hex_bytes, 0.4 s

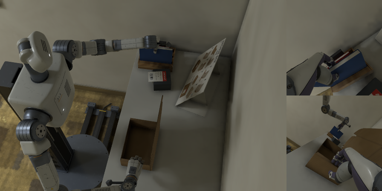R -95 1706 614, 9 90 42, 17 -43 89, 26, tips 15 26 124, 21 68 125, 4 67 125, -12 67 122, -28 69 109. L 34 1620 1332, 0 100 0, -16 0 -99, 10, tips 15 -33 124, 23 -58 125, 6 -58 125, -10 -41 57, -22 -40 52. Camera 1793, -2 85 52, 100 3 0

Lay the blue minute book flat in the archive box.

800800800800800800BEA8008008008008008007FF81180D8008008008008008007F985645C801808848FFF800800800800800800800800800800800800800800800
